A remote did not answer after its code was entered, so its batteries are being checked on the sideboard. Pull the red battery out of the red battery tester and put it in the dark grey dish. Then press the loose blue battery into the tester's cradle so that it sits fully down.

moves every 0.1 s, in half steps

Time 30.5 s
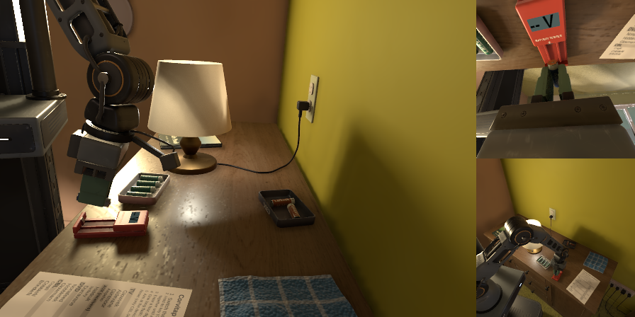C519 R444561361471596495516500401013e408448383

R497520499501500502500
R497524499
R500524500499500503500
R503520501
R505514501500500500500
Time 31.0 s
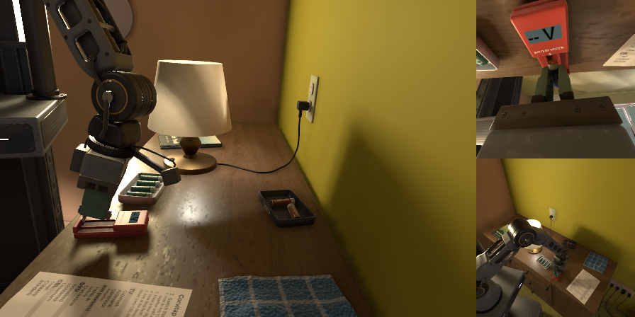C519 R444567361469595495517500401013e411452382

R507508500501500497500
R505506501501500490500
R503508501503500482500
R502508499505500476500
R502508499504500472500
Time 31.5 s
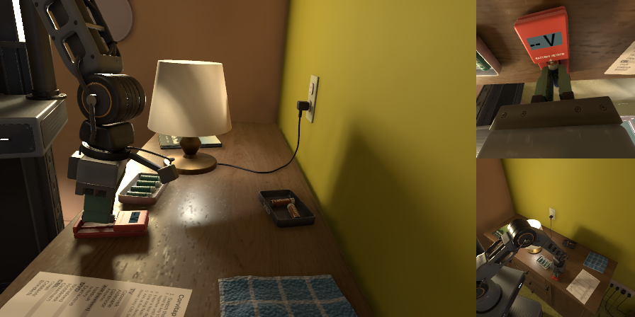C519 R446569361483599497516500401013e409451381

R501508502504500472500
R500508500504500472500
R500512500504500479500
R500516500
R500516500
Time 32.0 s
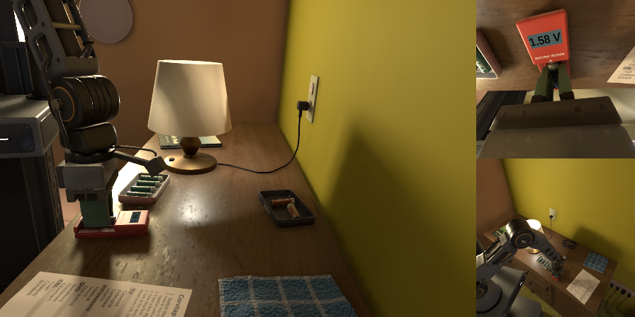C519 R446571361500600500517500401013e406448379

hold
hold
R500506500500500500510
R500500500
hold
hold
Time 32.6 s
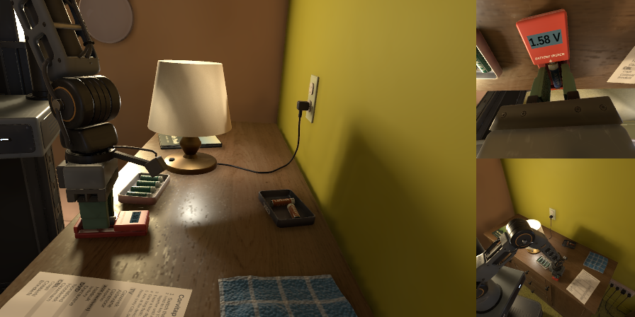C519 R446571361500600500517500401023e406448379

hold
R500496500500500500540
R500486500500500500540
R497474499500500500540
R493452500500500500540
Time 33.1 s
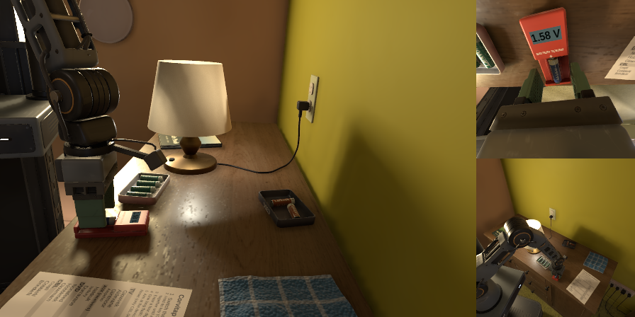C519 R445567361500600500517500401054e405447380

R487434498500500500540
R482424497500500500536
R479426496
R483442498
R490464499
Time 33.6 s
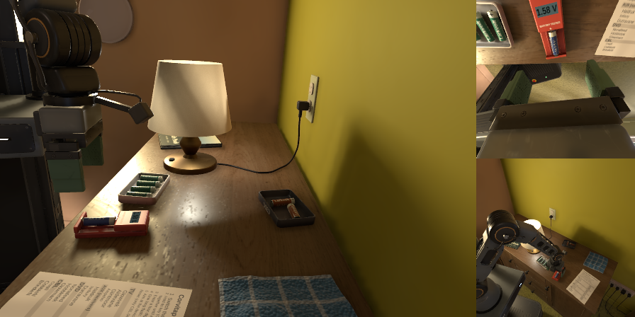C519 R441550361500600500517500401094e394434384

R496484498
R499494498
hold
hold
hold
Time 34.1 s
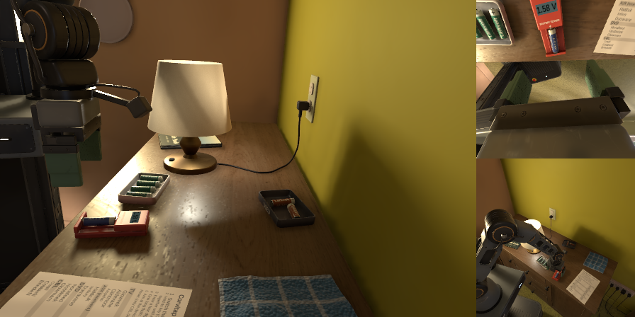C519 R441549360500600500517500401094e393433384

hold
hold
hold
hold
